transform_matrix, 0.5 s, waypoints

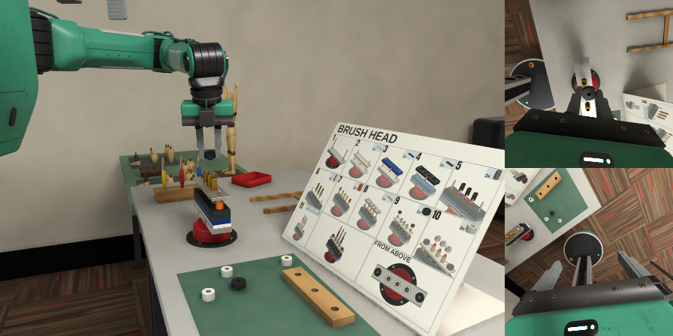R 396 -152 453, 0 0 -100, 0 -100 0, 110. L 443 308 198, -1 18 -98, 100 9 1, 26. Base. Camera 574 -591 381, -4 97 -24, 100 4 -1
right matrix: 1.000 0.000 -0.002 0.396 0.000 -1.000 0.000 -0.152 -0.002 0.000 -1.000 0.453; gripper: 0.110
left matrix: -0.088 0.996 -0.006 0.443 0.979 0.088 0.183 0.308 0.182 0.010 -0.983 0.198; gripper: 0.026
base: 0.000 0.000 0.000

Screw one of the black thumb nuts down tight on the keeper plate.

right matrix: 1.000 0.000 -0.002 0.396 0.000 -1.000 -0.001 -0.151 -0.002 0.001 -1.000 0.453
left matrix: -0.303 0.951 -0.060 0.416 0.927 0.308 0.215 0.348 0.223 0.010 -0.975 0.163; gripper: 0.001
